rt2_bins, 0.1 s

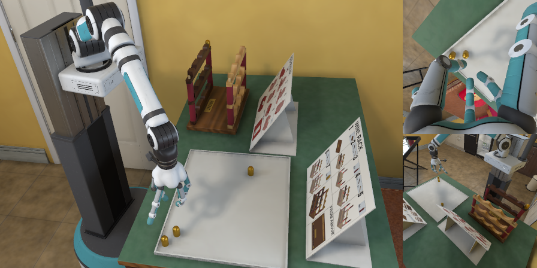R 581 -388 161, -1 1 -100, 99 17 0, 31, tips 0 -24 146, 112 -36 130, 14 19 146, -14 20 146, -113 -37 130. Base. Camera 1048 -1117 1043, -35 72 -60, 92 38 -7

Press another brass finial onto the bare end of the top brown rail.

0 129 124 111 128 128 128 203 128 128 128 128 128 128 128 128 128 128 128 128 128 128 128 128 128 128
